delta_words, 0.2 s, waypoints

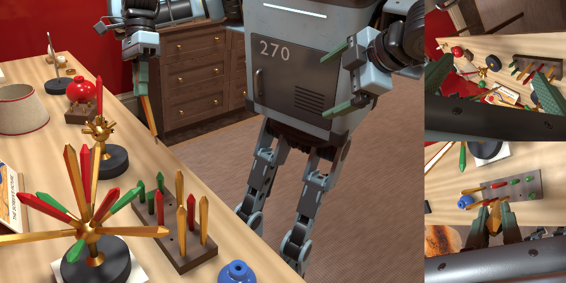R -155 357 740, 2 86 -50, -53 44 73, 17. L 235 296 649, -43 71 56, -6 59 -80, 110. Base. Camera 697, 1 55 83, 100 -2 0

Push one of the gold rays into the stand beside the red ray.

R left 19 down 3 away 48 tipnear 4 cw 7 tipright 5 close 17 L right 0 tipaway 0 B500500500
